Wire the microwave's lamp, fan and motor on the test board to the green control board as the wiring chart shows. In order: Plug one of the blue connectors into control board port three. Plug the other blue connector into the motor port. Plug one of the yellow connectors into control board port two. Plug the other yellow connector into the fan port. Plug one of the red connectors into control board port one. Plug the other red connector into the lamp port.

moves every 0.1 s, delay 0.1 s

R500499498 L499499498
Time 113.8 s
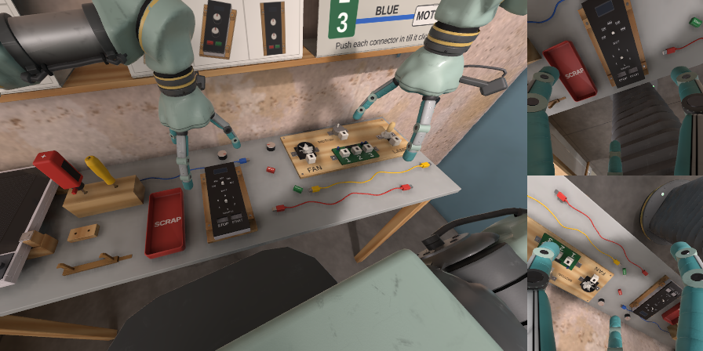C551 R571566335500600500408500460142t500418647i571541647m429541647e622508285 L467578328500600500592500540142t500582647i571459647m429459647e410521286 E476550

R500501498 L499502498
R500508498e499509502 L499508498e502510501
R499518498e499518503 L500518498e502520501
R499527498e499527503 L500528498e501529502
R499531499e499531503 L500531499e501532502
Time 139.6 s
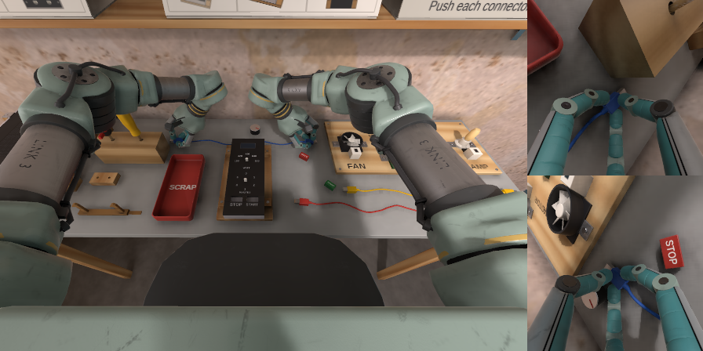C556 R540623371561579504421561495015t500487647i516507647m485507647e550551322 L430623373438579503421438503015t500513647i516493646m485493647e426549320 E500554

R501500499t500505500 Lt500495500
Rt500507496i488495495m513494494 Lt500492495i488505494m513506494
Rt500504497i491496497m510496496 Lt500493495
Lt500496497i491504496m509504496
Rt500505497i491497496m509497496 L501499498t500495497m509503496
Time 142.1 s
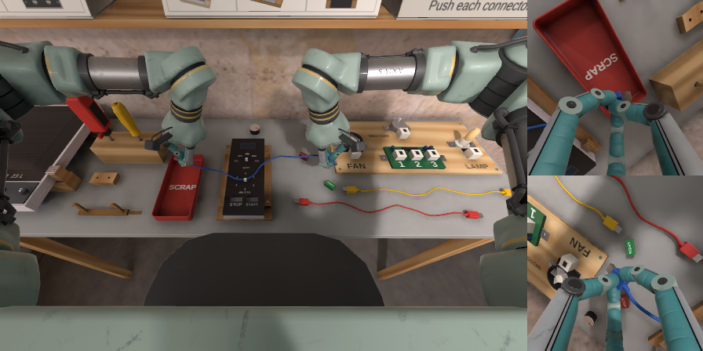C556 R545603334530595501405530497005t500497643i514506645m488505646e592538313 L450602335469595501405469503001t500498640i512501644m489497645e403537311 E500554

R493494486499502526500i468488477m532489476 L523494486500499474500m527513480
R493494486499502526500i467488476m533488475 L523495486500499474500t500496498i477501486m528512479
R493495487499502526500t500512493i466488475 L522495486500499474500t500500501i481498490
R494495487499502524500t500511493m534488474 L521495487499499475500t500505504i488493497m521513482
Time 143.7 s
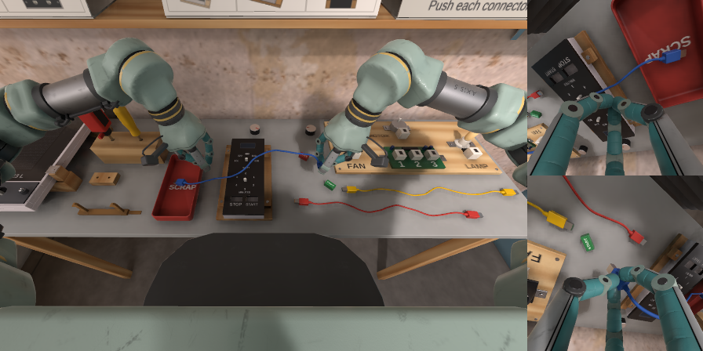C556 R540600326479598500402479502004t500497643i514506645m488505646e615556299 L464600328520598500402520501000t500503646i509494646m492494647e388554302 E500554

Rt500507496i466489475
Rm535490474 Li496502498
Lt500499499m504503498
Ri465489474m535490473 L497500499500501502500t500505500i501499500m499500499
Rt500506496 L493502499501502506500t500518501i510494501m489494500
Rt500506497i465490475 L486506500501504511500t500523501i516491501m483491500
Rm535490474 L480509500501506516500t500520500i515492500m485491500
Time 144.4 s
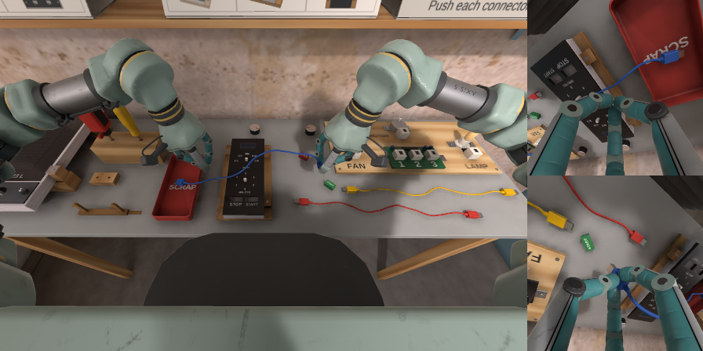C556 R540600326479598500402479502005t500497643i514506645m488505646e615556299 L463600328518598500402518502007t500510646i511493647m489493646e388554302 E500554

L475512500501508520500t500511500m491495500
Rt500506497i465490474 L472514500501509522500
Rt500505497 L470515500502510524500
Rm535491473 L470516501502509524500
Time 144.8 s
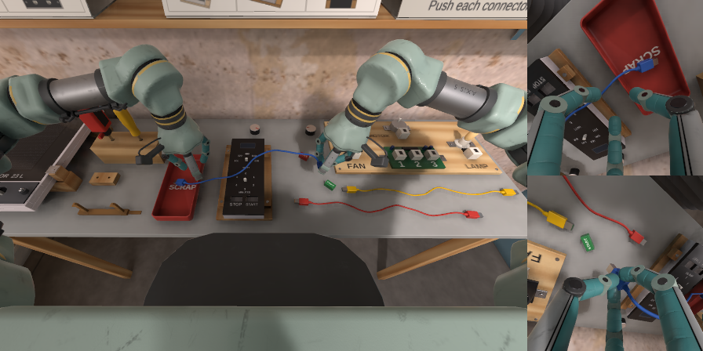C556 R540600326479598500402479501005t500497643i514506645m488505646e615556299 L456604328499600500400499510042t500530647i525486647m475485646e390549304 E500554

L472518500502509522500
Rt500505498 L475520500502507519500
Rt500504498 L481519499501506514500
L486516499501504510500
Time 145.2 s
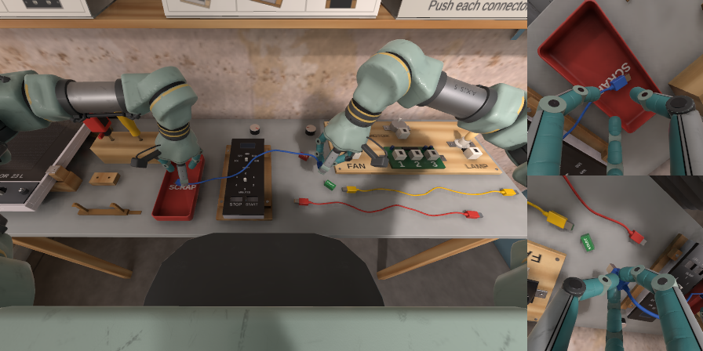C556 R540600326479598500402479501005t500497643i514506645m488505646e615555299 L446610329476597504405476519043t500530647i526485647m475485646e394545306 E500554

Rm536491473
Ri465491474
L499501499
Rt500503499
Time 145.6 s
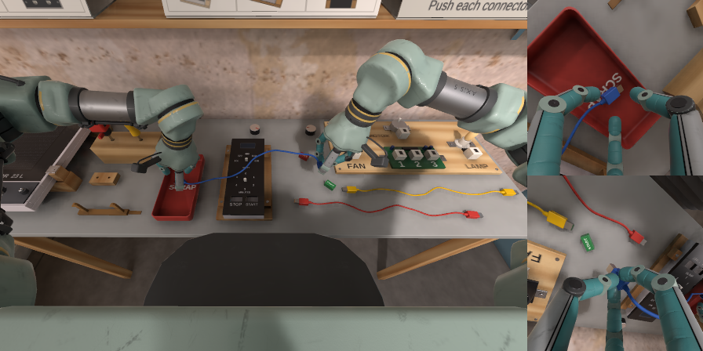C556 R540600326479598500402479501005t500497643i514506645m488505646e615555299 L443614329468595505408468522043t500530647i526485647m475485646e395545307 E500554

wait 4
Rt500502499
Ri464491473 L500499500
hold
hold
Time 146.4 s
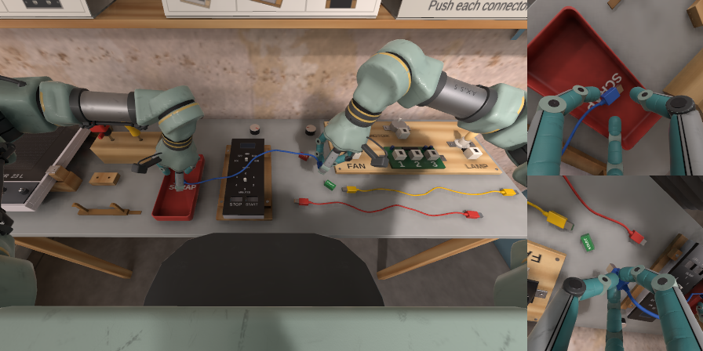C556 R540600326479598500402479502005t500496644i514506645m488505646e615555299 L443615329468594506408467522043t500530647i526485647m475485646e395545307 E500554

hold
hold
L498505499500500499500
L497511499499501499500
Rm536491472 L496516499499501498500
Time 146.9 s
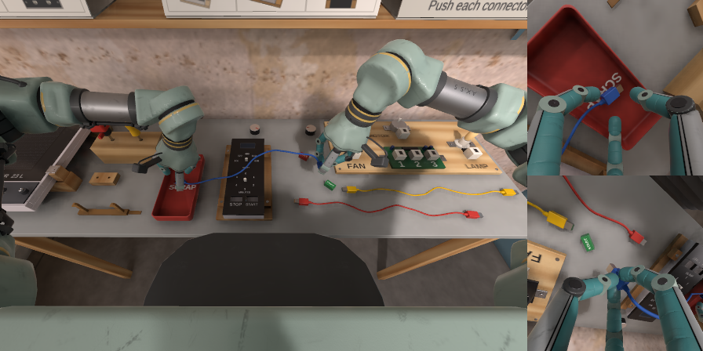C556 R540600326479598500402479502005t500496644i514506645m488505646e615555299 L443615329468595506408468522043t500530647i526485647m475485646e395545307 E500554

L497517498
L498512498
hold
L500502499
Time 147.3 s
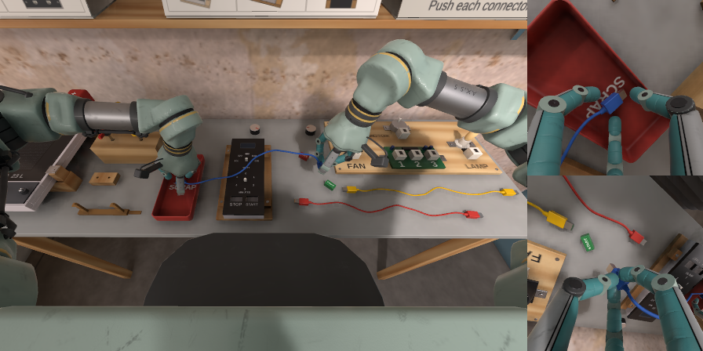C556 R540600326479598500402479502005t500496644i514506645m488505646e615555299 L442620329469595505408469523043t500530647i526485647m475485646e394549306 E500554

hold
hold
hold
L500499499t500494500i496502500m504502500
L500500499
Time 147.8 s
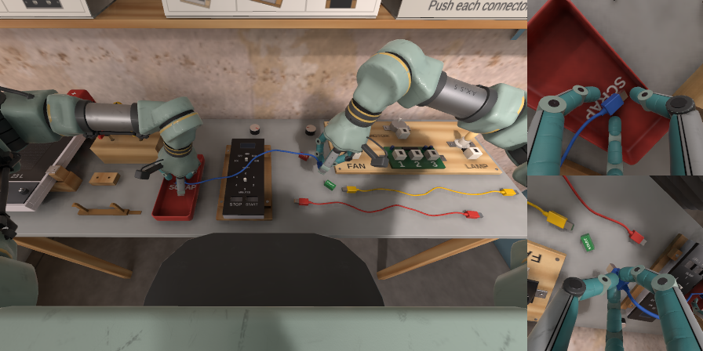C556 R540600326479598500402479501005t500496644i514506645m488505646e615555299 L442621329469595505408469523043t500530647i526485647m475485646e394549306 E500554

Lt500494500i496502500m504503500
L500501499t500494500i496502500m504503500
Lt500494500i496502500m504503500
Lt500494500i496502500m504502500
